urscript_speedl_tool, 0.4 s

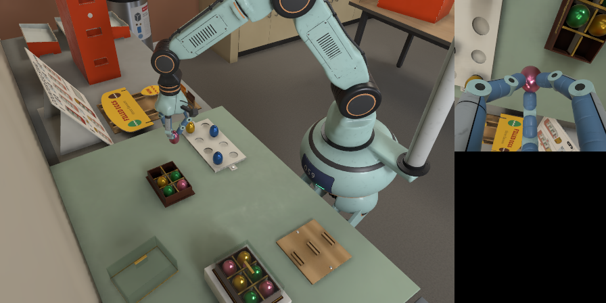R -146 682 830, 0 100 0, -93 0 -36, 17, tips 0 -15 146, 14 9 146, -15 8 146. Base. Camera 800, 2 68 74, 100 -3 0

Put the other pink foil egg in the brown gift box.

speedl(in_tool([0.143, 0.160, 0.008, 0.00, 0.00, 0.00]), a=5)
rq_move(252)
set_thumb([0.000, 0.000, 0.000])
set_index([0.000, 0.000, 0.000])
set_middle([0.000, 0.000, 0.000])
set_base([0.000, 0.000, 0.000])
